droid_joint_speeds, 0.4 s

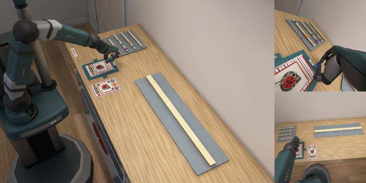R joints -97 18 110 14 0, -22 555 49, 0 1 -100, -12 99 1, 9, tips 17 29 107, 18 63 108, 6 43 69. Torso joints 470. Base. Camera 1049 7 1063, -57 38 -73, 56 83 0

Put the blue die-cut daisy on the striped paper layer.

[0.00, 0.00, 0.00, 0.00, 0.00, 0.94, 0.000, 0.000, 0.000, 0.000, 0.000, 0.000, 0.000, 0.000, 0.000, 0.000, 0.000, 0.000, 0.349]
